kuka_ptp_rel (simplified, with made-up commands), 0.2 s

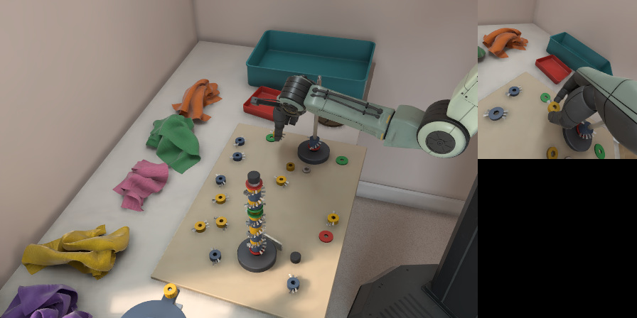R joints 60 14 81 -33 -75 78, 281 -542 90, 12 -11 -99, -66 -75 0, 12, tips 19 33 149, 21 76 150, 8 52 83, -13 48 73. Torso joints 755. Camera 879 333 960, -34 -65 -68, -86 50 -5

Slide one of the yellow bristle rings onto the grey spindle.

PTP_REL {A1 3.05, A2 0.22, A3 6.27, A4 4.13, A5 -0.59, A6 -13.17}
GRIP(0.2)
SET_thumb({thumb_x 0.7, thumb_y 1.1, thumb_z -0.1})
SET_middle({middle_x 0.1, middle_y -0.1, middle_z -2.7})
SET_ring({ring_x 0.0, ring_y 1.0, ring_z -1.3})
